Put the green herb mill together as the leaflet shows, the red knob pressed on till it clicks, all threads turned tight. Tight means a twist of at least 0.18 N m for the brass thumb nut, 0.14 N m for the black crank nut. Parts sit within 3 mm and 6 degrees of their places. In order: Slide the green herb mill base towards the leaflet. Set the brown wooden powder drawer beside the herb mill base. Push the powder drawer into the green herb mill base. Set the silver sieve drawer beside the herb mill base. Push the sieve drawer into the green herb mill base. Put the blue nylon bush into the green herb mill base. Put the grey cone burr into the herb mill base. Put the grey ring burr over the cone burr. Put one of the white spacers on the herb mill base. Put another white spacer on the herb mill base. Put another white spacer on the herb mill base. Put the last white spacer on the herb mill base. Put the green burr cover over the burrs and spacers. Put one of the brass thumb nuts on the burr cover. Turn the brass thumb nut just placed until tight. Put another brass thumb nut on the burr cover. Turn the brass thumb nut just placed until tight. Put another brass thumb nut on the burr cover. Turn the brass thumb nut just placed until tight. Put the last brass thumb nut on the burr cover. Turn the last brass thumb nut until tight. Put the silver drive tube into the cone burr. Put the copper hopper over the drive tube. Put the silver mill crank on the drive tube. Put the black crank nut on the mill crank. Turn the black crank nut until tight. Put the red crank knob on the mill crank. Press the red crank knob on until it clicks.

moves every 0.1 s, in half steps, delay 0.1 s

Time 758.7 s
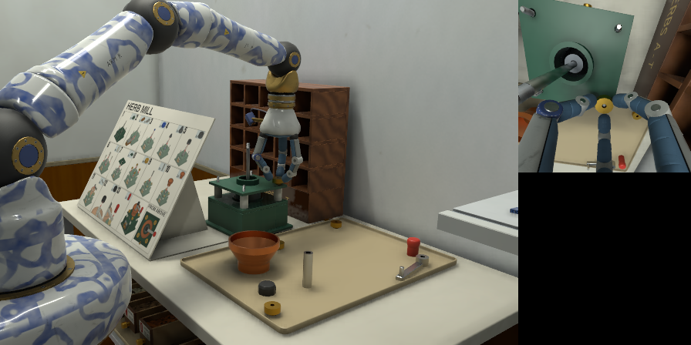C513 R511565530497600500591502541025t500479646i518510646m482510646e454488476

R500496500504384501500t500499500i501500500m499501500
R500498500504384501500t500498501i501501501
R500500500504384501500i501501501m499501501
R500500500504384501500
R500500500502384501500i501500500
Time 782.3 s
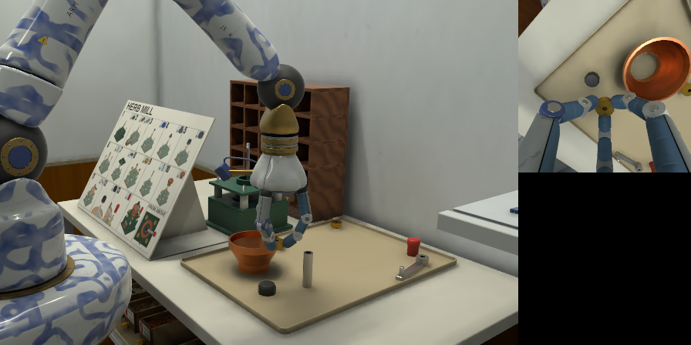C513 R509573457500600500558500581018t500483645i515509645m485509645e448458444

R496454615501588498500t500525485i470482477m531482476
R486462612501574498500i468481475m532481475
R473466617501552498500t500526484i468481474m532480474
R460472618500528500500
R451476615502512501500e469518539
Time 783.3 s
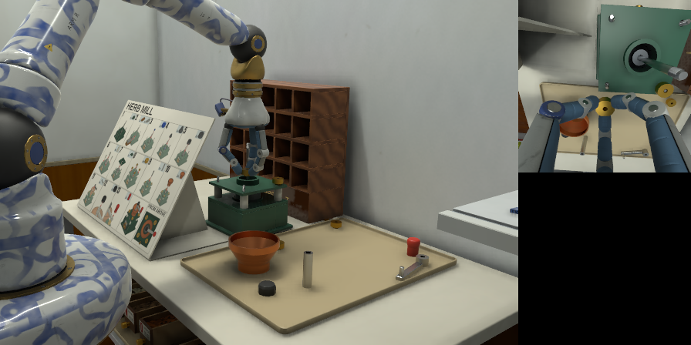C513 R493558513500600500598500521018t500483645i515509645m486509645e434467466

R499520504
R501510498
hold
hold
hold
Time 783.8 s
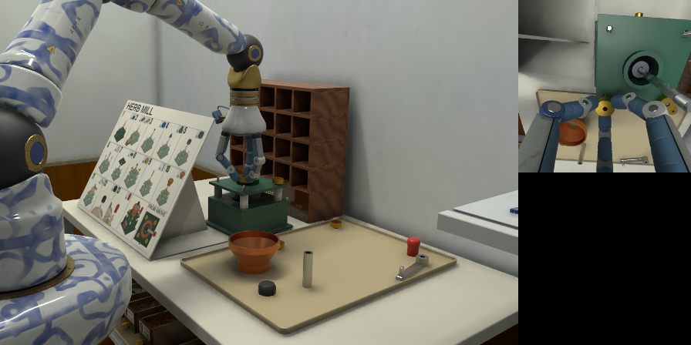C513 R492562515500600500598500521018t500483645i515509645m486509645e434469468

R500500500
R500504500
R500508500t500525485i468481475m531481475
R501510498
R501510498
R500510500
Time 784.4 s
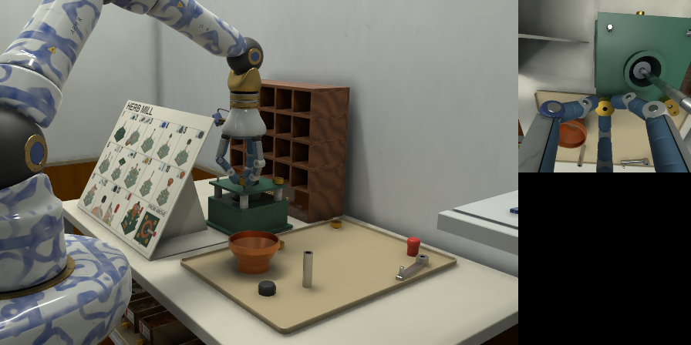C513 R492564515500600500598500521018t500483645i515509645m485509645e434469468

R500512500
R500512500
R500510500
hold
R500500500
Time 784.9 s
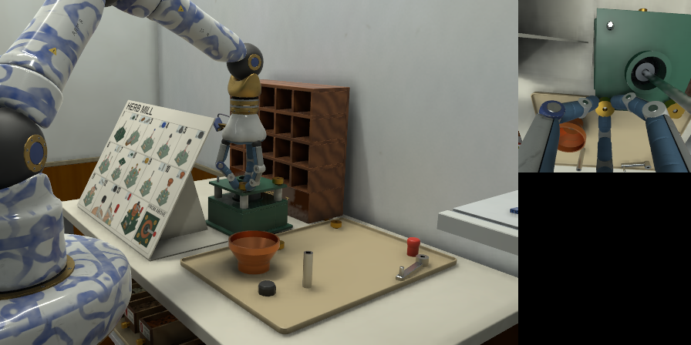C513 R492566515500600500598500521018t500483645i515509645m485509645e435470469

hold
R500500500
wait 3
R500500500501534498500
R500500500501570498500
R500500500500598500500
R500500500500612500500
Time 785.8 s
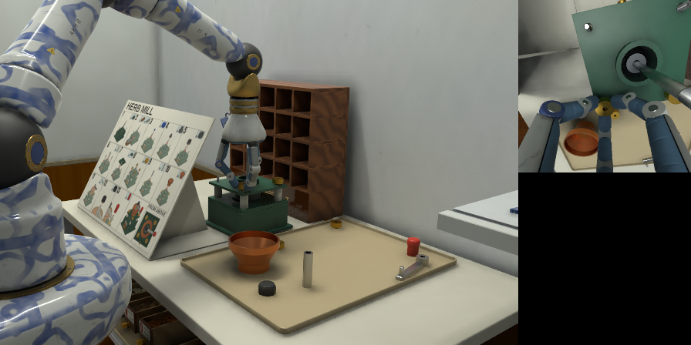C513 R492566515500600500599500489018t500483645i515509645m485509645e433470470

R500500500500620500500
R500500500501622498500e472522526
R500500500499622498500
R498500499498622499500
R499500498500622500500
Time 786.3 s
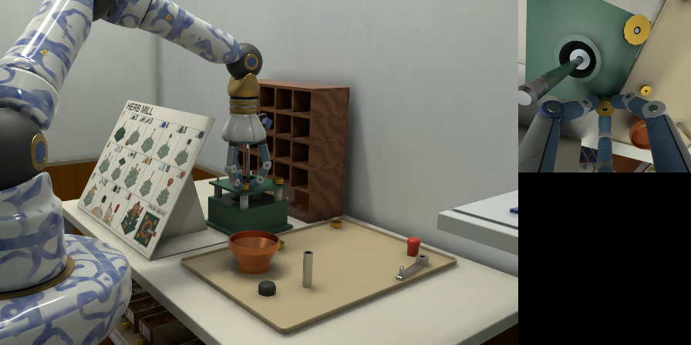C513 R492566515500600500537500407018t500483645i516509645m486509645e427475476

R499500498501624498500
R499500498501624498500e477530525
R498500499500614500500
R498500499500572500500i468483475m530481476
R499500498500528500500
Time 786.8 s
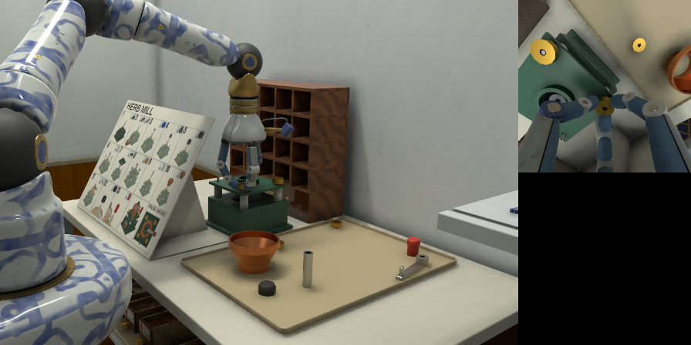C513 R492566515500600500439500421018t500483645i516508645m486509645e422482481

hold
hold
R499500498498494501500t500513493i483490490m516490490
R499500498498486501500t500500499i500499500m501500500
R498498499500464500500t500499500i501500500m500501500
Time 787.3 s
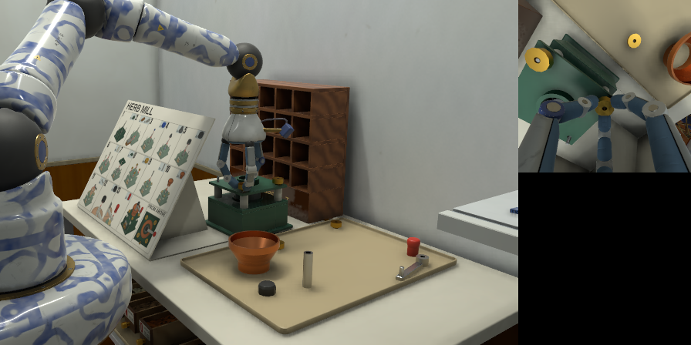C513 R492566515500600500436500423019t500482645i516508645m485508645e421483482

R500496500502438501500i501501500m499501500
R500494500502412501500t500500499
R501492498502394499500t500500499e512472478
R501490498505384497500m501501499e513468475
R501492498505382497500t500501500e518468472
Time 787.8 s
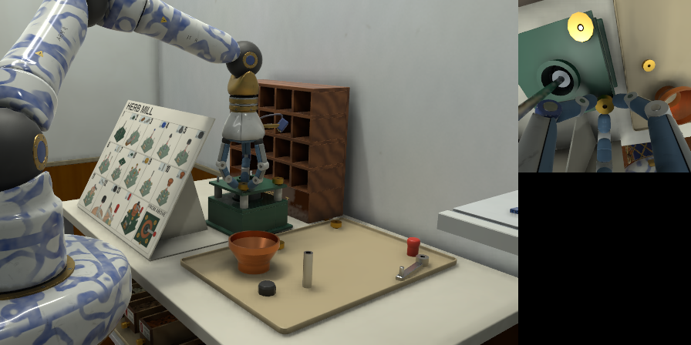C513 R492565515500600502501502400024t500480645i518510646m483509646e424478478

R500496500502382499500e522474473
R500498500501384498500m499500501
R502498501499382496500t500498501i501500500m497501501
R500498500499382496500t500498501
R500502500499382498500t500498501i502501501
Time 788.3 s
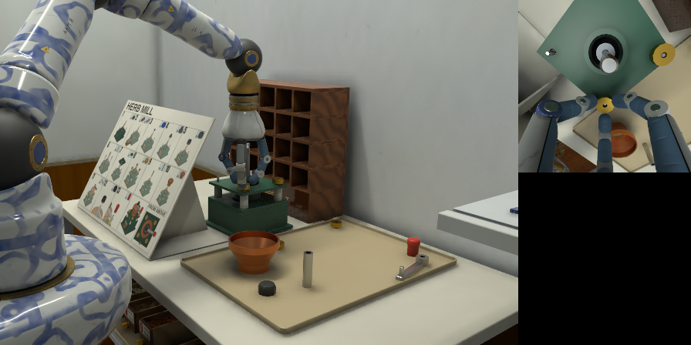C513 R492564515501600504588501452024t500480645i518510645m483510646e429471471

R500506500496384499500t500498501m498501501
R502508501494384498500i501501501e522498494
R500508500494390500500e519502497
R500506500496428501500i501501500
hold
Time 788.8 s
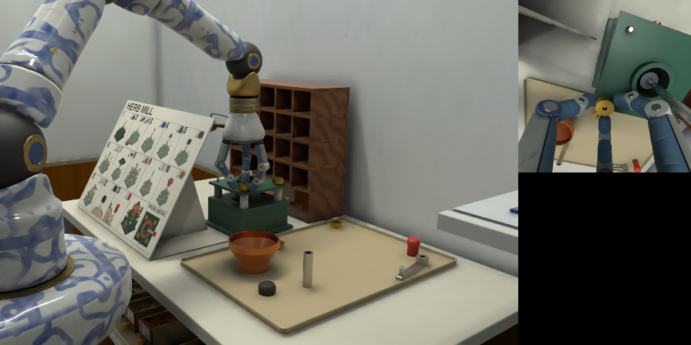C513 R492566515500600500587500548029t500478646i519511646m481511647e435469468

R499500502500496500500
hold
R500500500t500502500i498499500m502498500
R501500498500506500500t500505500i496498500m504497500
R501500498500516500500m504497500
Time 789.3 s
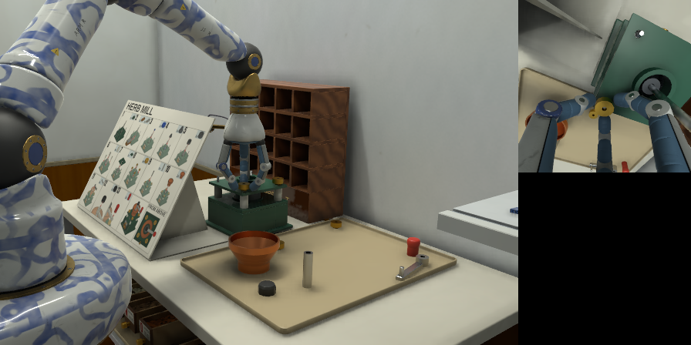C513 R493566515500600500585500553027t500479646i519511646m481511647e436469468

R500500500500540500500i496498500
R500500500500566500500t500506497i493496496m508496496
R500500500501590498500t500512493i484492491m516491490
R500500500501606498500t500517490i479489486m522487485
R500498500501614498500t500516492i479489488m520487487
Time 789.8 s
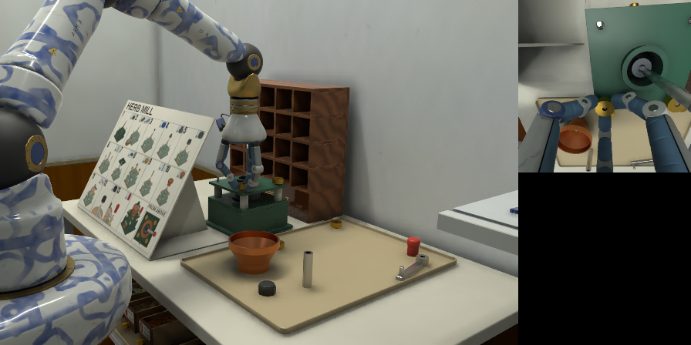C513 R493566515500600500600500501020t500482646i516509646m485509646e434470470

R500498500500616500500e473518524
R500498500502616499500i480490488
R500498500501616498500
R500498500501616498500
R500498500500616500500
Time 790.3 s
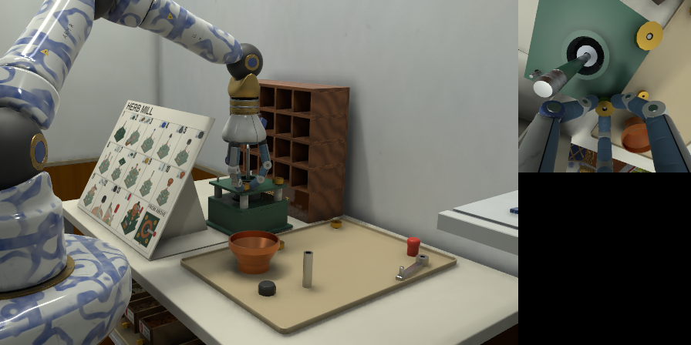C513 R492566515500600500551500414019t500482646i516509645m485509646e428475475

R500498500500616500500e477526523
R500498500500616500500
R500498500499616498500
R500498500499608498500
R500498500500570500500
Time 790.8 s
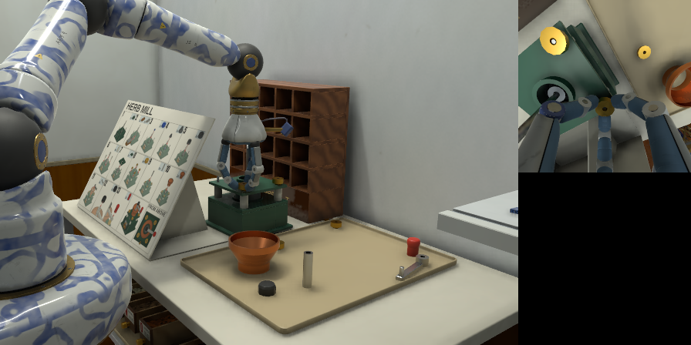C513 R493567515500600500452500412019t500482646i516509645m485509646e423481481

R500498500500528500500
hold
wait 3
R501496498
hold
hold
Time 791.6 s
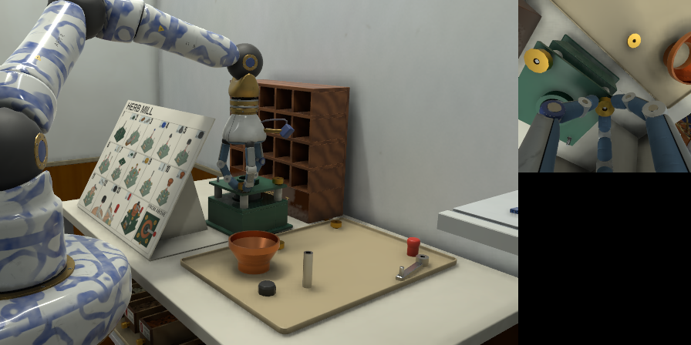C513 R493566515500600500435500424019t500482646i516509645m485509646e421483482

R500496500500494500500t500512494i485492491m515490491
R500496500500486500500t500504498i495497497m505496497
R501494498502464501500t500499500i501500500m500501500
R501494498502440501500t500499500i501500500m499501500e505486489
R498492499502414499500t500498500i502500500
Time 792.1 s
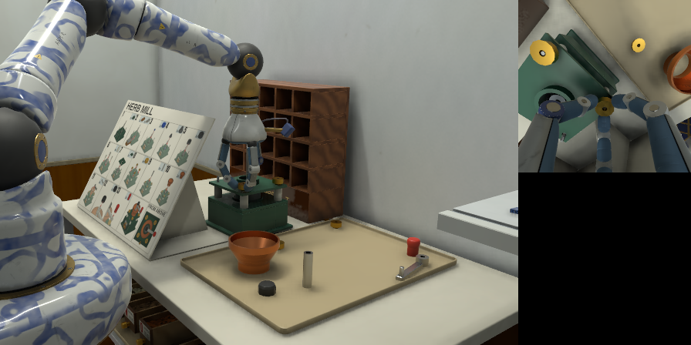C513 R493566515500600500449500414023t500481646i517510646m483509646e422482481

R498492499502394499500i501500500m500501500
R501490498502386499500
R501492498502382499500
R500496500502382499500t500499500i501500500m498501500e519474476
R500498500501382498500i501501500
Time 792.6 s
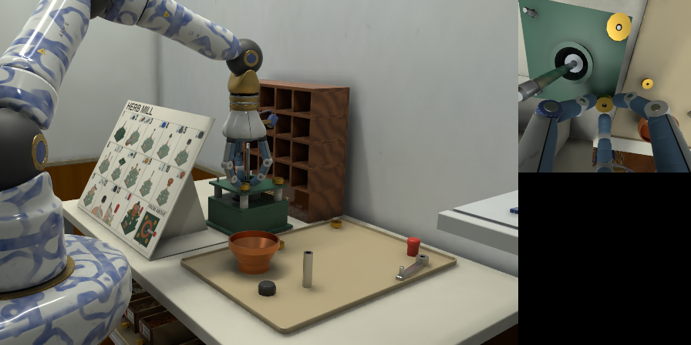C513 R492564515500600503542502409025t500479646i518510646m483510646e426474475

R500500500501382496500t500498500m498501500
R500498500501382496500t500499501i501501501
R500502500499382498500t500499501
R500506500494384498500e522496489
R499508502494382498500
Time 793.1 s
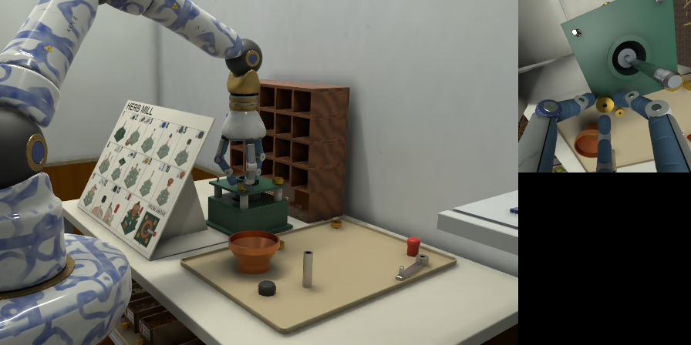C513 R492565515500600503600500493029t500477647i520511647m480511646e432469469

R500508500496392501500
R501506498498430501500
hold
R498500501500496500500
hold
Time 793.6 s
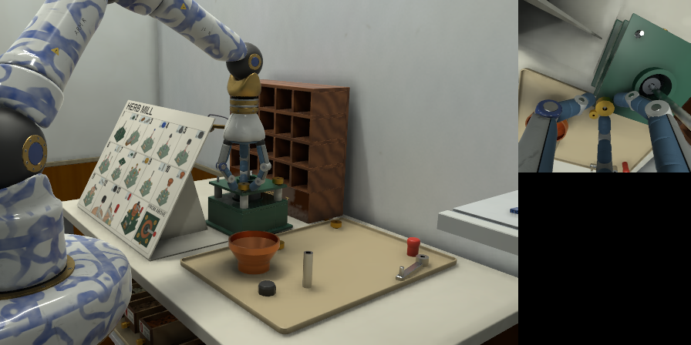C513 R492566515500600500585500553029t500477647i520511647m480511646e436469467

Rt500503500i497498500m502499501
R501500498500506500500t500506500i495497500m504498501
R501500498500516500500m504498500
R500500500500540500500t500503499i496498498m504498498
R500500500500564500500t500507496i489494494m510494494
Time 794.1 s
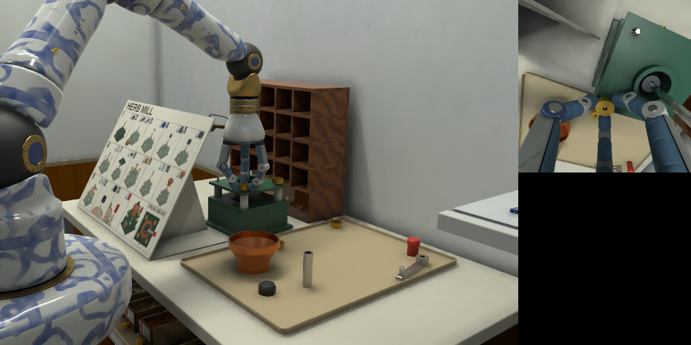C513 R492566515500600500589500546023t500481647i517509647m483510647e436469467

R500500500500590500500t500510495i485493492m513492493e478514521
R500500500500606500500t500511494i484493491m514491492
R500498500501614498500t500514493i480491489m517489490
R500498500501616498500t500516492i479490487m519487488
R500498500501616498500i478489487m520486487
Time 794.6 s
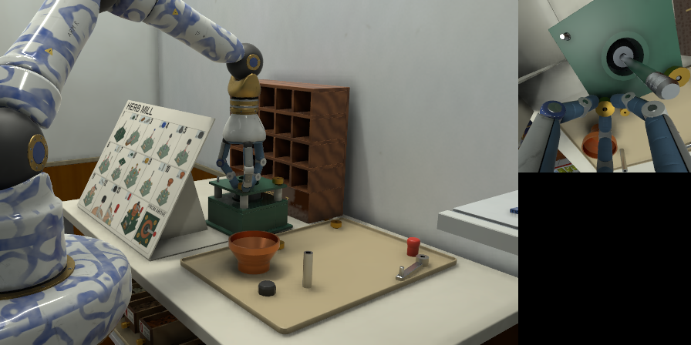C513 R492566515500600500592500461019t500483646i516508646m485510646e431472472

R500498500500618500500
R501498498500616500500e475524524
R501498498500616500500
R498498499499616498500
R498498499498616499500
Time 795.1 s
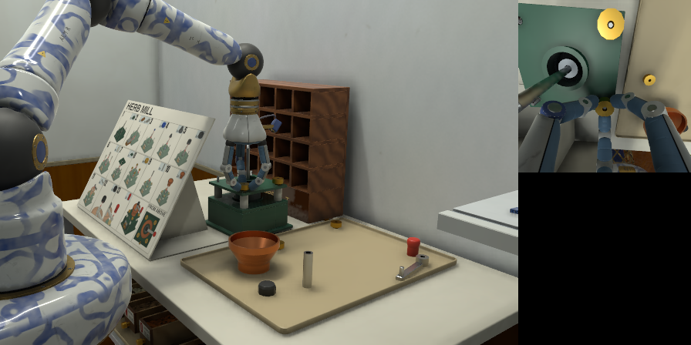C513 R493566515500600500512500401019t500483646i516508646m485509646e425477478

R498498499500616500500
R500498500501610498500
R498498499501570498500
R498498499500526500500e492510508
Ri477490487m519487488
